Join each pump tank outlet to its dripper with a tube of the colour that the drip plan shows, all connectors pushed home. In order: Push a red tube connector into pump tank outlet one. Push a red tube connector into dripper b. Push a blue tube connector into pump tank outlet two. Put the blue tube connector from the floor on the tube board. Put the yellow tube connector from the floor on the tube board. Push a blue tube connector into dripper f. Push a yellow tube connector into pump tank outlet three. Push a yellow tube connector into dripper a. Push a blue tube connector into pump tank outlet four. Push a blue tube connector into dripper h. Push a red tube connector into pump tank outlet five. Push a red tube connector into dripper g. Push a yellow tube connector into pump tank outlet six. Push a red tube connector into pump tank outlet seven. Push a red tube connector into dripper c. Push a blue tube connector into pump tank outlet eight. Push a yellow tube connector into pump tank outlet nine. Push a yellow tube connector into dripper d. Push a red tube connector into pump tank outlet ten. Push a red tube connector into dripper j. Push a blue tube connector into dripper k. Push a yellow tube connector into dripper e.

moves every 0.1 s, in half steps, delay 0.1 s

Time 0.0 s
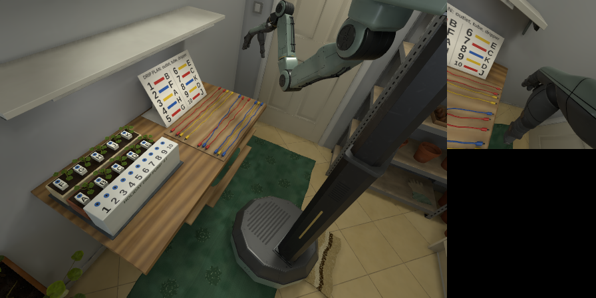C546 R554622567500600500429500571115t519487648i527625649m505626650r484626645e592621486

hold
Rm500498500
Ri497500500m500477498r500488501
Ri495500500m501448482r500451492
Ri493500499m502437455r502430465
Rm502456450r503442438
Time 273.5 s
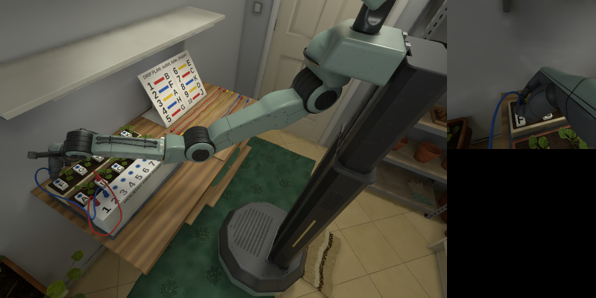C546 R363666366457586471447502585001t520542648i522570650m509555575r486552567e490630378

hold
R500500500
hold
hold
hold
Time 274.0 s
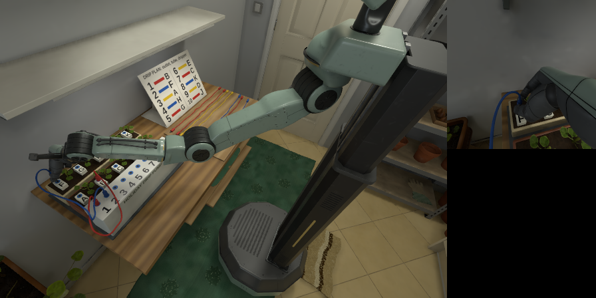C546 R363667366457586471447502585001t520542648i522570650m509555575r486552567e490630378

hold
R500500502
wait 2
R500498500
hold
R500502500
R502508498
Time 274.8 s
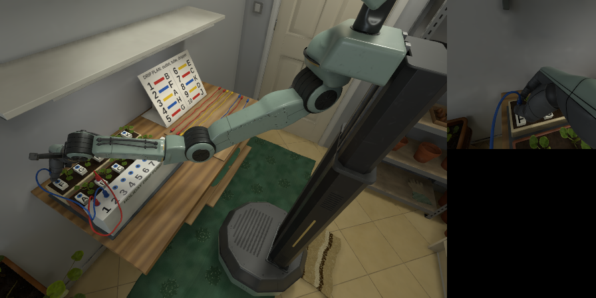C546 R363667366457586471447502585001t520542648i522570650m509555575r486552567e490630378

R502512498
hold
R500502500
hold
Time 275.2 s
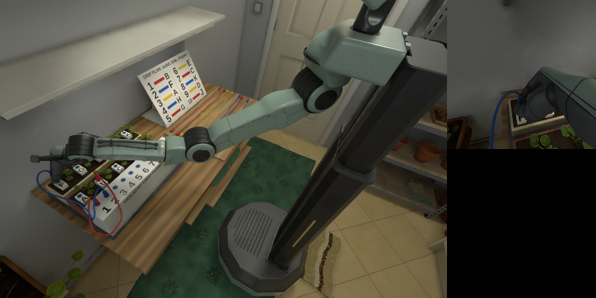C546 R363669366457586471447502585001t520542648i522570650m509555575r486552567e491630378

hold
R500502500t504516495i502485494
R500504500t504518494i502483493
R500506500t504519494
R500508500t503513496i502489496
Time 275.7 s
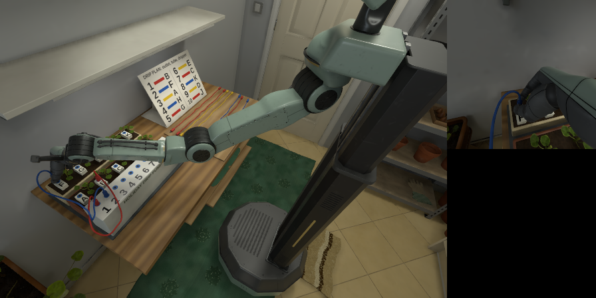C546 R363669366457585471447502585000t521543648i522569650m509555575r486552567e490630378

R502510500t502515496i502487496
R502510500500500498500t501517495i502484495
R500510500t501518494i503482494
Ri503481493
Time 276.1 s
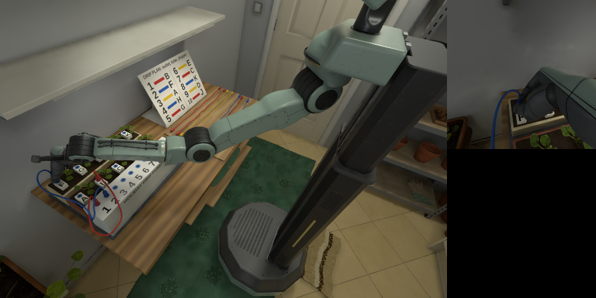C546 R363669366457585471447502585000t522544648i521570650m509555575r486552567e490630378

hold
hold
R502500500t500516495i503483494
R502490500500500500500
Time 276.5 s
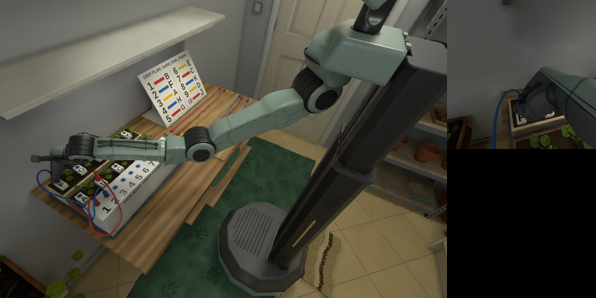C546 R363669366457586471447503585000t522543649i521570650m509555575r486552567e490630378

R500490500t500514495i502485494
R500492500t501509497i502490497
R500494502t501505498i501494498
R498498502m500499501
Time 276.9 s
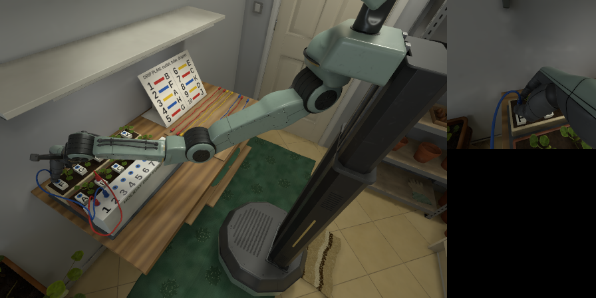C546 R363667366457585471447502585001t521542649i522570650m509555575r486552567e490630378

R498504502r500500501
R498506500
R500508500
R500510500
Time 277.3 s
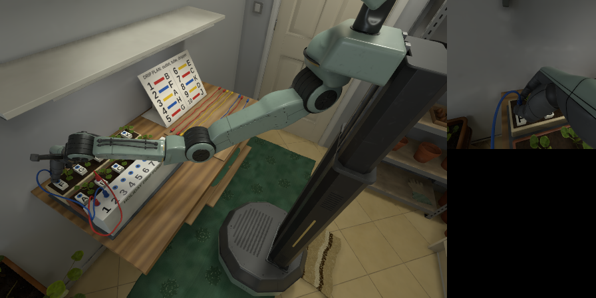C546 R363668366457585471447502585001t521542648i522570650m509554576r486552568e490630378

hold
hold
hold
Rt500507499i501495499m500500501r500499501
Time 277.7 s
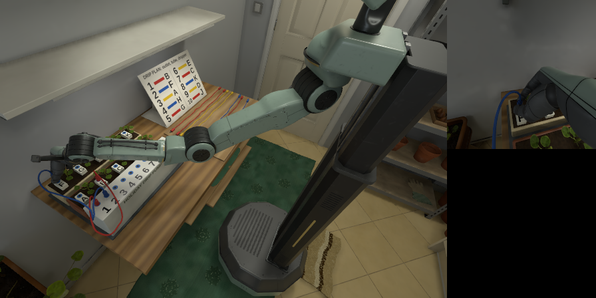C546 R363669366457585471447502585001t521542648i522570650m509554576r486552568e490630378

Rt500508498i501494498
R502504500t500509498i501492498r500500499
R502508500t500510497i501490497m500500499
R500510500t501512496i502488496
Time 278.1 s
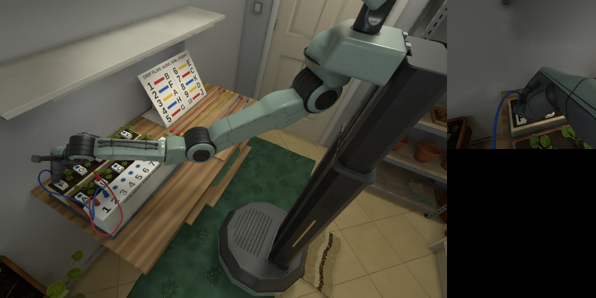C546 R363669366457585471447502585000t521543649i522570650m509554577r486551568e491631378

R500512500500500498500t501514496i502486495
Rt501515495i502484494
Rt501517494i503483494
Rt501518494i503482494
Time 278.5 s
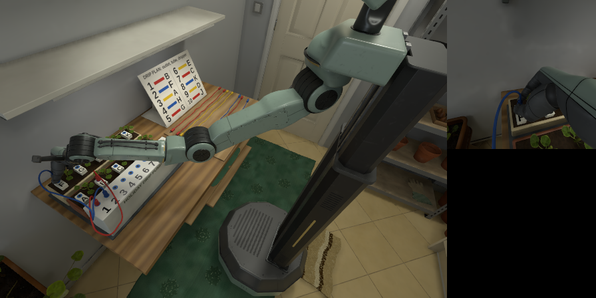C546 R363670366457585470447503585000t521543648i522570650m509553576r486551568e490630378

hold
Rt501521492i503479491
R502512500502500502500t503534485i506466483m500500501r500500501
R504514497505500503500t505542479i509459477
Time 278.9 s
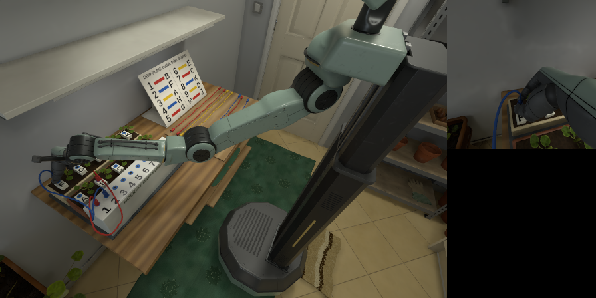C546 R363670366456585471447502585000t521543648i522569650m509553576r486551568e491631378

R504522497t505542478m500501500r500501500
R502532500t505542478i508459476
R502544500501500496500
R506560499500500492500
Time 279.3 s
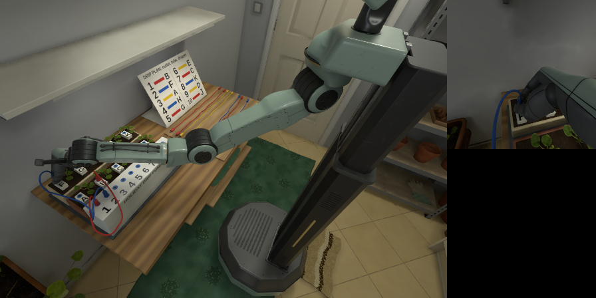C546 R363671366455585472447499585000t521544648i522569650m509554576r486552568e491632378

R506562499
R504552499
R502532502501502496500
R500510502502502498500
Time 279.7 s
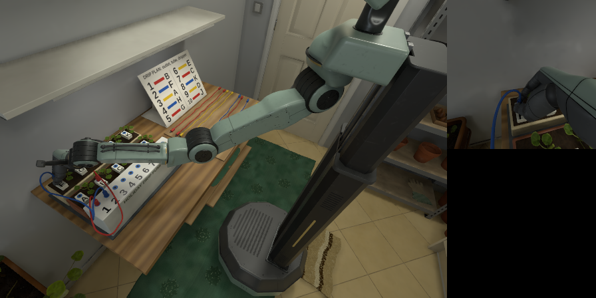C546 R363672366455585472447500585000t522544648i523569650m509554576r486552568e491632378

R500504502500500498500
hold
hold
R500498502500500500500
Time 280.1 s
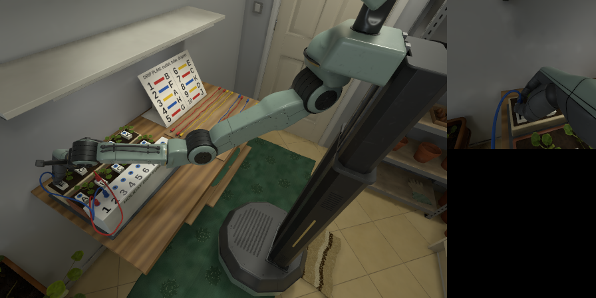C546 R363672366455585472447500585000t521544648i522569650m509554576r486552568e492633378

R500492502t504537482i507463481m500500499r500500499
R500492502t504534485i506467484
Rt503531486i505469485
Rt503529488i505471487
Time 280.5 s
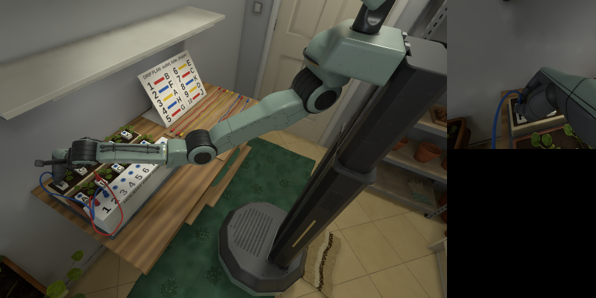C546 R363672366455585472447500585000t520544648i522569650m509554575r486552567e492633378

Rt503528489i504473488
Rt503527489
Rt503526490i502474489
Ri501475489
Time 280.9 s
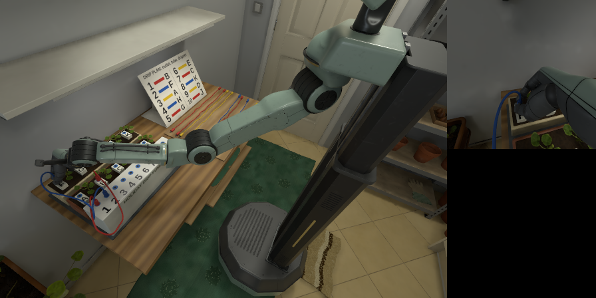C546 R363672366455585472447500585000t520544648i526569650m509554575r486552567e492633378

Rt504525490
Rt506525490i503475489
Rt507522492i504479492
Rt503509497i502491497
R504500501t499500500i499500500
R502500502t499499500i499500500
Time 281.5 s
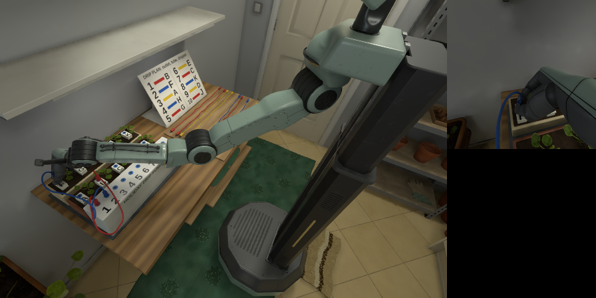C546 R363671366455585472447500585000t518543648i522570650m509554575r486552567e492633378

Ri499500500
R502502502t500500499i500500499
Rt500499499i500502499
Rt501494500i499506499m500500502r500499503
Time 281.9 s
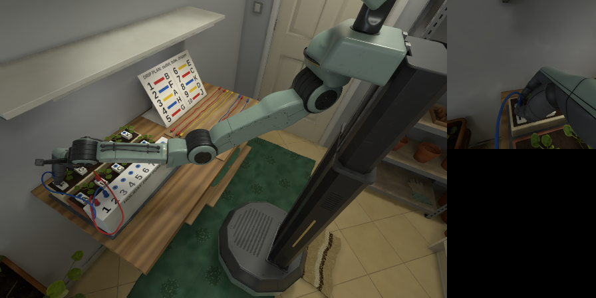C546 R363671366455585472447500585003t517541648i521572650m509554575r486552567e492633378

Rt501493501i499507500m500496505r500498506
Rt502496500i500503500m499499507r500499506
R502498500t501499500m499499509r500499507
R514486509i500499500m500501507r500499506
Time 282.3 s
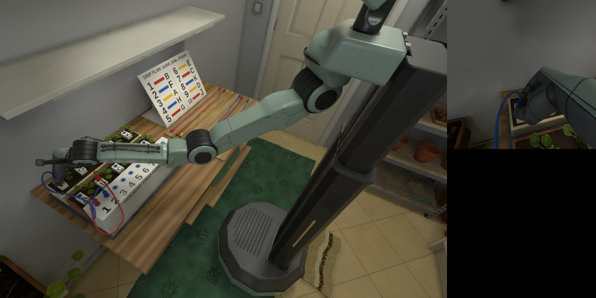C546 R363671366455585472447500585011t519535648i521578650m508552581r486550573e492633378

R531472520m500500506r500498505
R543456528m500500503
R549434530m500500502
R554424532502496498500r500500501
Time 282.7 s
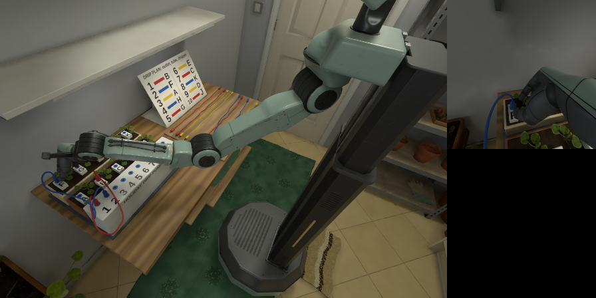C546 R371663371455585472447500585010t519535648i521577650m508552588r486548579e497642381

R560432534501492496500
R569442535501490496500
R577450537501490496500
R584460540501490496500t500502500i500498500
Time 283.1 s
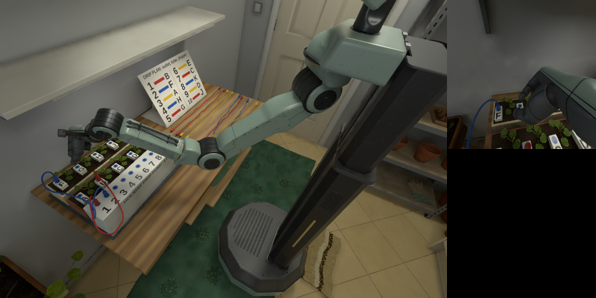C546 R385649378458585470442500582010t519535648i521577650m508552589r486548580e502649386

R588470539502488498500t500504500i500496500
R592476540502488498500
R592480540501488496500t500504500i500496500
R592484540500488498500t500503500i500496500
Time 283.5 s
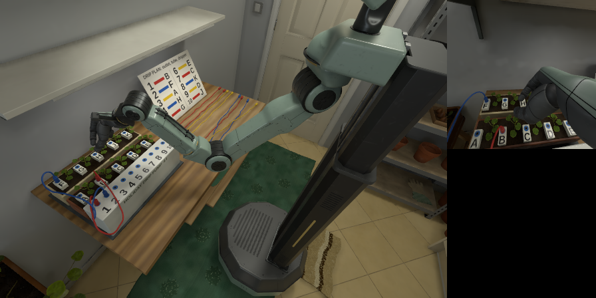C546 R405642386461586468436499577005t519539648i521574650m508552589r486548580e510658391

R594486539500488498500t500503500i500496500
R594488539500488498500t500503500i500496500
R594488539500488498500t500503500i500497500
R578490533501490496500t501504499i501495499r500500499
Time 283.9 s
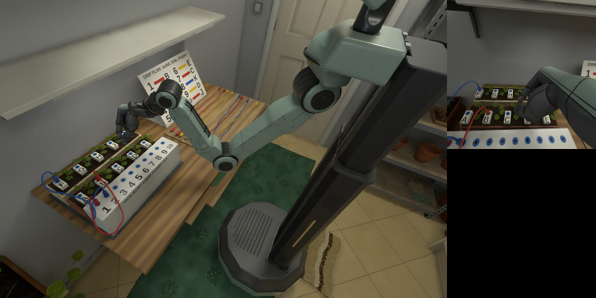C546 R426639395463586464429499571000t519543648i522569650m508552589r486548580e518665398

R541494518501494496500t500499500i500499500r501500500
Rt500499500i500499500r501500500
Rt500507498i501493497m500500498r500500498
R500500500t500499500i500501500m500500501r499500500
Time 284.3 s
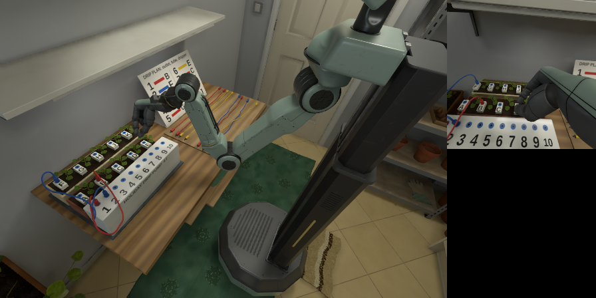C546 R434638398466587464427500568000t520544648i522566650m508552589r487548580e519666400

Rt500498501i500502501 B498500500
Rt500501500i500499500m500500499r500500499 B488500500
Rt501510497i502489496m500500496r500500497 B474500500
Rt500500501i500502500m499500500r500500501 B462500500
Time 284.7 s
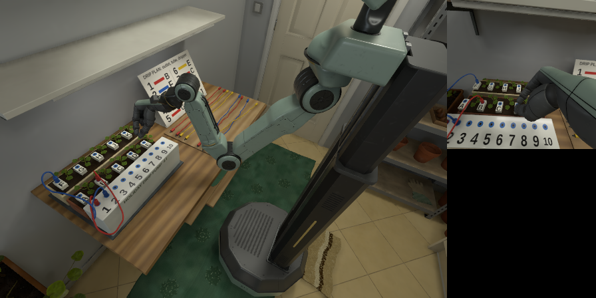C546 R436639397467587463427501568000t520546648i522564649m508552588r486549578e524666397

R509494494500500502500 B456500500
Rt500498501m500500503 B455500500
Ri499502501 B460500500
B470500500
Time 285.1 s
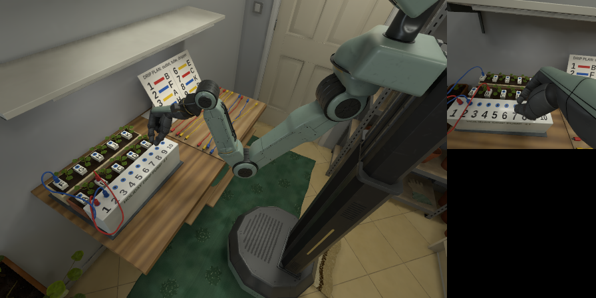C546 R455638387466587463427500568000t520545649i522567650m508552590r486548580e541666388

B484500500
hold
hold
hold
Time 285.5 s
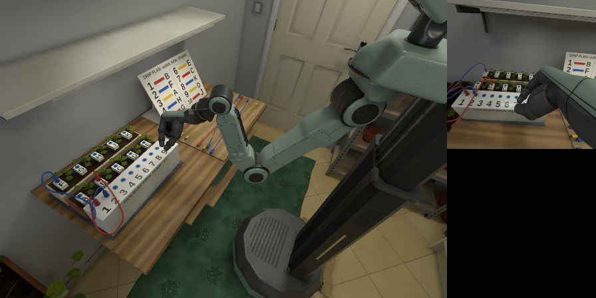C546 R460638384466587464427500568000t520545649i522568650m508552590r486548580e545666386

hold
hold
hold
hold
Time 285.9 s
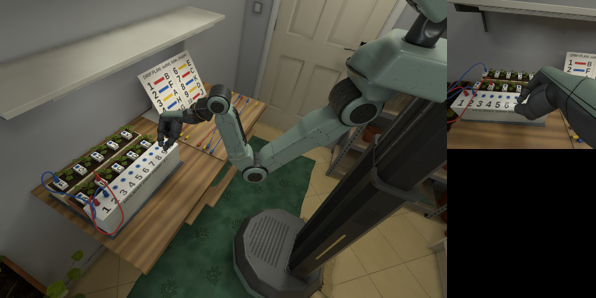C546 R460638384466587463427500568000t520545649i522568650m508552590r486548580e545666386

R523508540502500500500
R547512578502500502500
R557514594
R556514592500498502500
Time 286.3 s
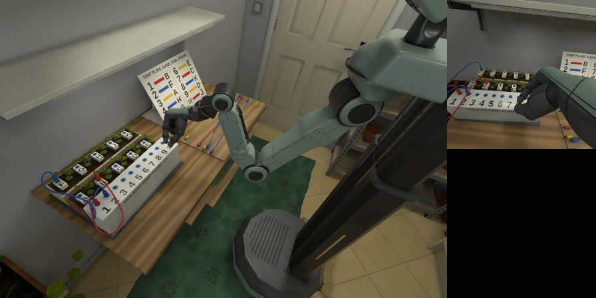C546 R466640395465587464427499568000t520545649i522568650m508552590r486548580e551670394

R554516591504498501500
R554516589
R553516587500498500500
R552516589496496499500
